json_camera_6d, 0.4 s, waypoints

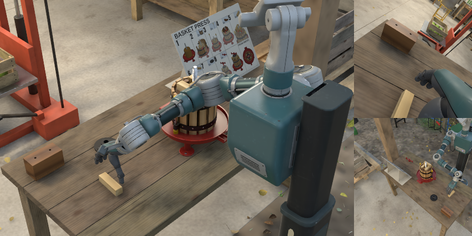R -222 174 1747, -7 84 53, -66 -44 61, 96, tips 15 -19 119, 21 113 121, 4 113 121, -12 113 118, -28 111 98. Base. Camera 1258, 0 -80 -59
{"arm": {"position": [-0.222, 0.174, 1.747], "rotation": [-0.749, 0.303, -0.589, -0.658, -0.441, 0.610], "gripper": 0.096, "thumb": [0.015, -0.019, 0.119], "index": [0.021, 0.113, 0.121], "middle": [0.004, 0.113, 0.121], "ring": [-0.012, 0.113, 0.118], "little": [-0.028, 0.111, 0.098]}, "base": [0.000, 0.000, 0.000]}

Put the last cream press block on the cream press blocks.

{"arm": {"position": [-0.225, 0.213, 1.782], "rotation": [-0.748, 0.299, -0.593, -0.658, -0.452, 0.602], "gripper": 0.096, "thumb": [0.015, -0.019, 0.119], "index": [0.021, 0.112, 0.121], "middle": [0.004, 0.113, 0.121], "ring": [-0.012, 0.113, 0.118], "little": [-0.028, 0.111, 0.097]}, "base": [0.000, 0.000, 0.000]}
